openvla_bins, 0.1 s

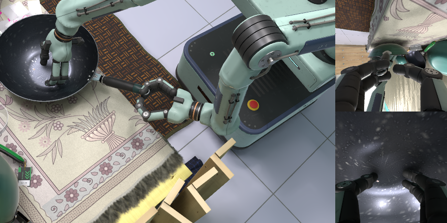R -411 -139 1368, -46 56 69, 45 82 -36, 64, tips 0 -46 176, 15 39 176, -15 41 178. L -90 -50 1271, -93 -25 26, -35 82 -45, 4, tips 0 15 159, 15 -12 159, -15 -11 158. Camera 1263, 15 -41 -90

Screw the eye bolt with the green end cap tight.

128 128 128 128 128 128 82 128 128 128 128 128 128 128 128 128 128 128 128 125 129 128 13 128 128 128 128 128 128 128 128 128
